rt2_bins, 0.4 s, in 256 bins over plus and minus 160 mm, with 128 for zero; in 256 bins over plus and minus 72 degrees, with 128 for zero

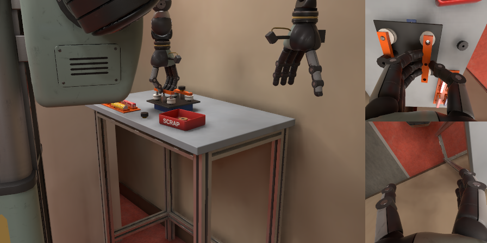R 563 61 183, 0 0 -100, 0 100 0, 126, tips 0 -75 145, 23 74 147, 0 74 147, -23 74 147. L 342 589 88, 1 -1 -100, -94 -34 0, 10, tips 0 14 143, 23 -14 146, 0 -14 146, -23 -14 146. Base. Camera 24 -720 353, 27 92 -28, 96 -29 -1

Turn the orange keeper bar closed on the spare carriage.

0 128 128 128 128 128 128 0 128 128 128 128 128 128 128 128 128 128 128 128 128 128 126 128 128 129 255 128 128 128 128 128 128 128 128 128 128 128 128 128 128 128
